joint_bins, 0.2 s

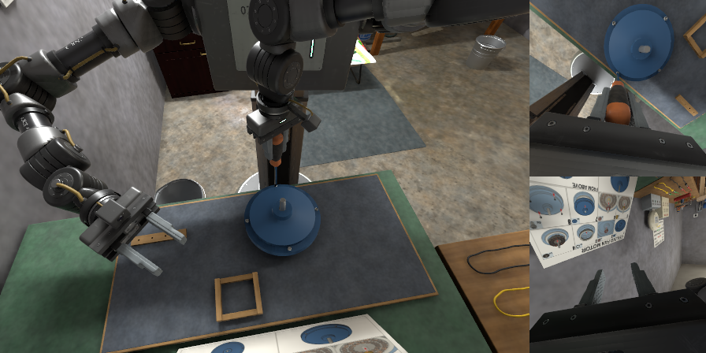R joints 69 58 -82 108 0 12 75, 601 -167 275, 47 88 -6, -88 47 0, 46. L joints 117 -3 -98 125 -66 16 79, 331 -4 211, 0 0 -100, 64 -77 0, 29. Torso joints 773. Base. Camera 736 9 672, -58 -6 -81, -5 100 -4

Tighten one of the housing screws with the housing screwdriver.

127 128 128 128 128 128 128 108 131 128 123 128 134 126 45 0 129 128 128 128
